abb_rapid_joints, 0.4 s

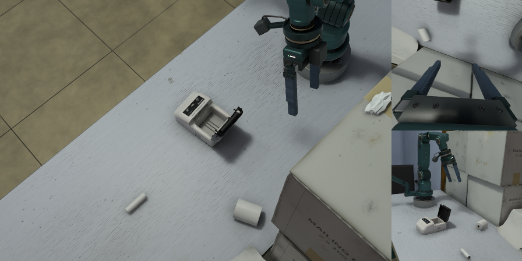R joints -19 -6 100 16 72 -86, 228 103 967, 15 33 -93, -96 -16 -21, 80. Camera 654 312 1771, -24 -35 -91, -73 68 -7
MoveAbsJ [-19.0,-6.3,99.8,16.2,72.4,-85.5], vmax, fine, tool0;
g_MoveTo 80.0;

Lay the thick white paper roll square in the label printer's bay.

MoveAbsJ [6.4,7.3,117.6,66.7,49.7,-111.7], vmax, fine, tool0;
